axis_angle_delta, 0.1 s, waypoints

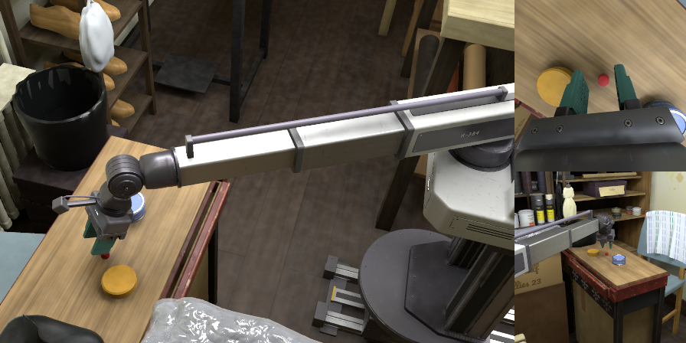R 823 494 800, 31 31 -90, 71 -70 0, 38. Base. Camera 378 1075 1796, 13 -66 -74, -96 -26 6

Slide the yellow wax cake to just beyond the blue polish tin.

position: -0.3 0.3 0.0; rotation: 0.56 -0.82 -0.10 0.1; gripper: 7.8
base: 0.0 0.0 0.0
